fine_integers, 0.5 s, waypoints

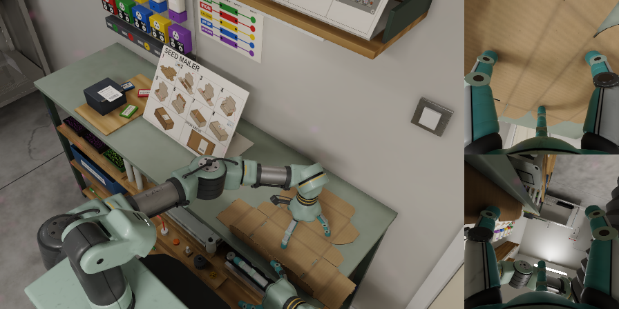R 373 -18 58, 13 92 -38, -96 21 17, 142, tips 0 -79 148, 71 41 147, -71 41 147. L 616 -6 15, 1 0 -100, 50 87 1, 142, tips 0 82 146, 71 -41 146, -71 -41 147. Base. Camera -66 -347 1106, 51 47 -72, 68 -73 0
37308,-1794,5771,-12316,17199,10270,14210,0,-7904,14792,7078,4086,14670,-7076,4083,14671,61563,-557,1520,8097,30248,48,14210,0,8175,14627,7122,-4116,14641,-7116,-4108,14676,0,0,0

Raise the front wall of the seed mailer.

41701,-843,6726,-10507,19905,11171,14210,0,-8832,14376,7067,4080,14675,-7068,4079,14675,61604,-596,796,8065,30026,193,14210,0,8126,14619,6775,-3911,14756,-7012,-4101,14723,5,-1,-2
